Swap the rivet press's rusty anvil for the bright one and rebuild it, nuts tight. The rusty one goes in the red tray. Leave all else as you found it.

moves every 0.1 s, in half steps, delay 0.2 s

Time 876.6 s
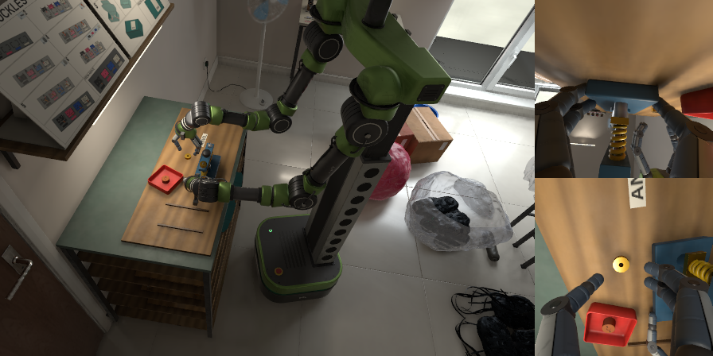C549 R441780523501600500599499484056t500463646i512536647m488536647e540742544 L462788486511569571401502513080t500547645i512447646m488454646e560743444

R502502500500498500500
R502500500
hold
hold
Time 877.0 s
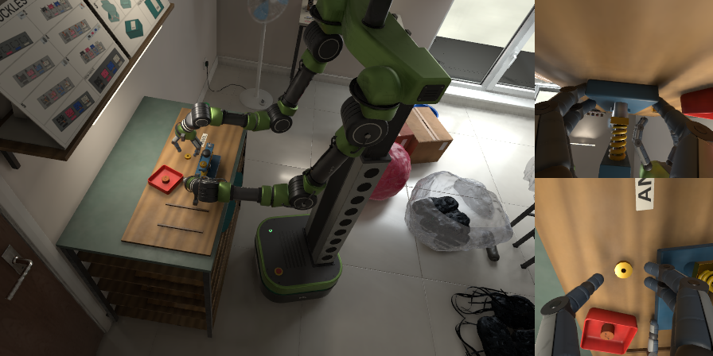C549 R441782524500600500599500486056t500463646i512536647m488536647e540742545 L462788486511569571401502513080t500547645i512447646m488454646e560743444

hold
R500514498t500505500i500495500m500495500
R498528498
R498538498t500506500i500495500m500495500
R500538500t500506500i500495500m500495500
R502528500t500506500i500495500m500494500
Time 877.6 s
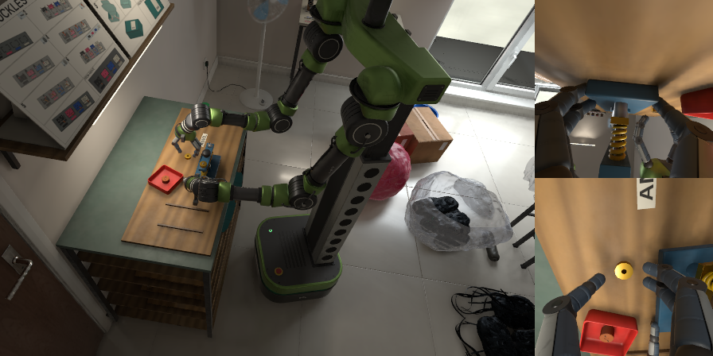C549 R441784524500600500599500487050t500466646i512533647m488533647e540742545 L462788486511569571401502513080t500547645i512447646m488454646e560743444

Rt500506500i500495500m500494500
R502504500t500506500i500495500m500494500
Rt500506500i500495500m500494500
Rt500506500i500495500m500494500
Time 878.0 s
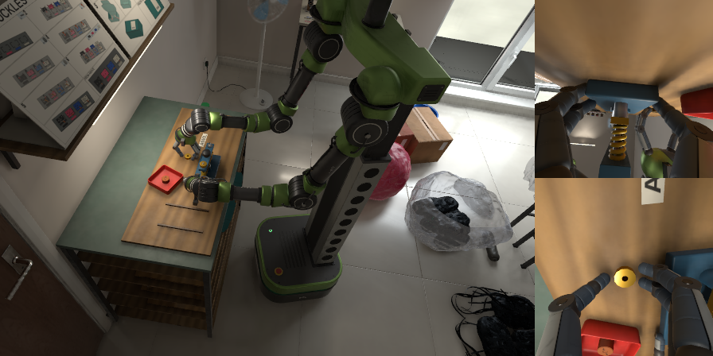C549 R440790524500600500599500487037t500473646i512527647m488527647e541742545 L462788486511569571401502513080t500547645i512447646m488454646e560743444

Rt500506500i500495500m500494500
Rt500506500i500495500m500494500
Rt500502500i500495500m500494500
Rt500503499i500499500m500498499
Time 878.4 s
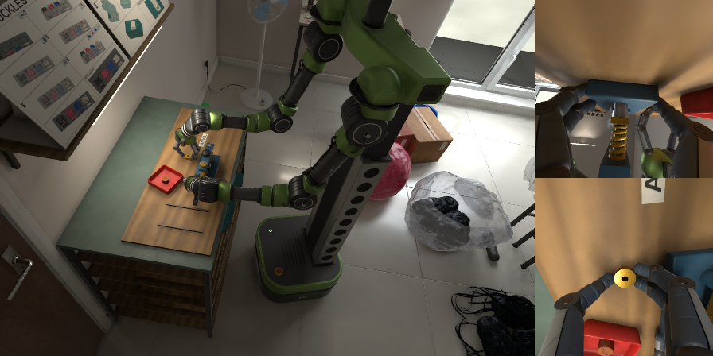C549 R440790524500600500599500487024t500480646i512522647m488520647e541742545 L462788486511569571401502513080t500547645i512447646m488454646e559743444

Rt500507497i500497499m500496498
Rt500512496i500494498m500493497
Rt500513495i500492497m500490497
Ri500492497
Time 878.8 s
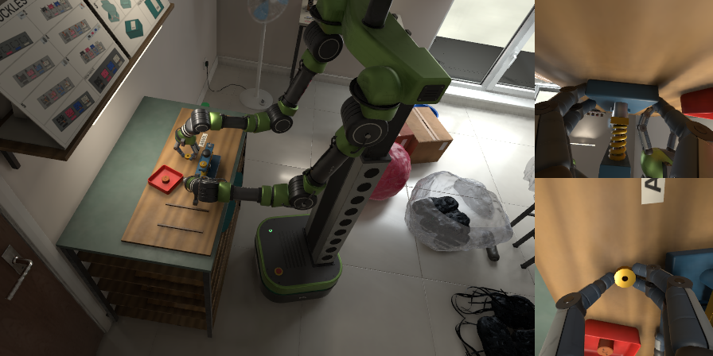C549 R440790524500600500599500487022t500481646i512520647m488519647e541742545 L462788486511569571401502513080t500547645i512447646m488454646e559743444

hold
R502492500i500492497
R502478500
R506456499
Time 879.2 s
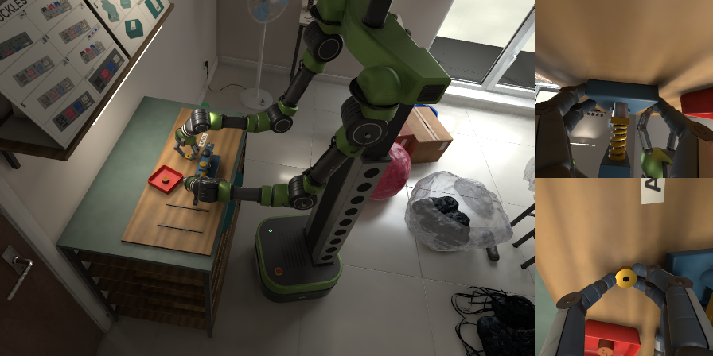C549 R440790524500600500599500487020t500483645i512520647m488519647e541742545 L462788486511569571401502513080t500547645i512447646m488454646e560743444

R512430498
R526408497
R542392493
R560386492
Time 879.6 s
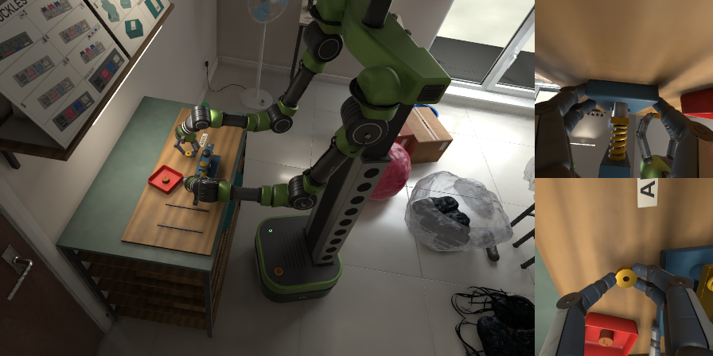C549 R441784524500600500599500487020t500483645i512520646m488519647e541742545 L462788486511569571401502513080t500547645i512447646m488454646e560743444

R575388488
R583398489
R587412488
R580438490t500510496i500491497m500489496
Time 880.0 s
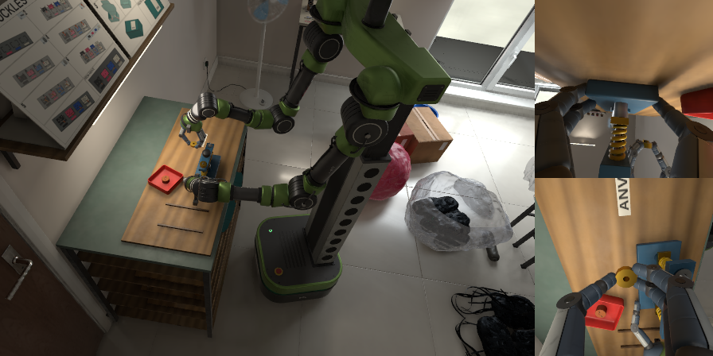C549 R449766522500600500599500487020t500483645i512520646m488519647e543743544 L462788486511569571401502513080t500547645i512447646m488454646e560743444

R567468490
R548498494
R528516496
R512520500
